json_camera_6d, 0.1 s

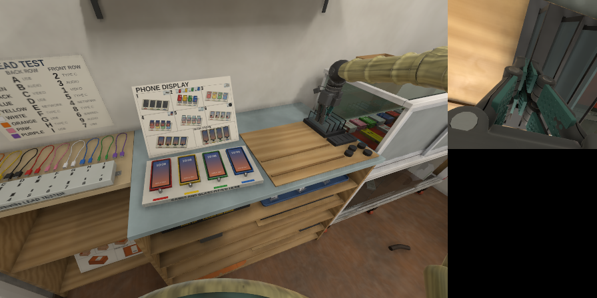R 486 -149 898, 0 76 65, 95 -21 24, 3. Base. Camera 1391, 0 -76 -65
{"arm": {"position": [0.486, -0.149, 0.898], "rotation": [-0.316, -0.616, 0.721, 0.949, -0.208, 0.238], "gripper": 0.003}, "base": [0.000, 0.000, 0.000]}

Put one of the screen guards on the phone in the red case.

{"arm": {"position": [0.486, -0.149, 0.898], "rotation": [-0.316, -0.616, 0.721, 0.949, -0.209, 0.238], "gripper": 0.000}, "base": [0.000, 0.000, 0.000]}
